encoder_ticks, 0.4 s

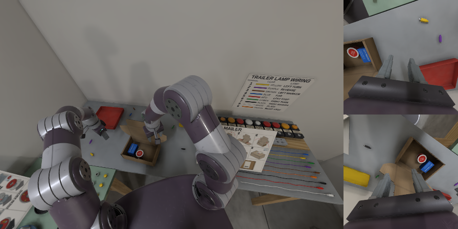R joints -26 14 23 109 -6 28 18, 395 -36 240, 12 1 -99, -22 97 -2, 57. L joints 11 41 31 60 0 47 -61, 545 279 162, 1 0 -100, 77 64 0, 42. Torso joints 843. Base. Camera 17 -22 856, 62 -19 -76, -29 -96 0
1750,2207,2306,3293,1980,2363,2257,57,2168,2517,2397,2733,2052,2588,1349,42,843,0,0,2048

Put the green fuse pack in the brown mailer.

1974,2185,2303,3311,2004,2361,2082,50,2168,2517,2398,2734,2052,2587,1350,42,843,0,0,2048
